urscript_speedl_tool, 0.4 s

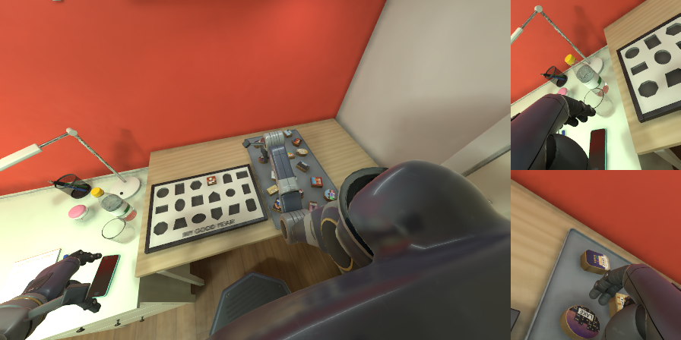R 46 625 581, 0 100 2, -6 -2 100, 54, tips 15 12 125, 24 81 126, 6 81 125, -10 40 66, -22 39 60. L -385 486 42, 0 100 1, 51 0 -86, 96, tips 15 12 123, 21 -106 124, 4 -106 125, -13 -107 122, -28 -104 102. Base. Head -31 52. Camera 673, 0 79 62, 100 0 0

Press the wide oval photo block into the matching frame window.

speedl(in_tool([0.003, 0.000, -0.001, 0.00, 0.00, 0.00]), a=5) # right
rq_move(112) # right
set_thumb([0.000, 0.000, 0.000]) # right
set_index([0.000, 0.000, 0.000]) # right
set_middle([0.000, 0.000, 0.000]) # right
set_ring([0.000, 0.000, 0.000]) # right
set_little([0.000, 0.000, 0.000]) # right
speedl(in_tool([0.000, 0.000, 0.000, 0.00, 0.00, 0.00]), a=5) # left
rq_move(0) # left
set_thumb([0.000, 0.000, 0.000]) # left
set_index([0.000, 0.000, 0.000]) # left
set_middle([0.000, 0.000, 0.000]) # left
set_ring([0.000, 0.000, 0.000]) # left
set_little([0.000, 0.000, 0.000]) # left
set_base([0.000, 0.000, 0.000])
set_head([0.00, 0.00])
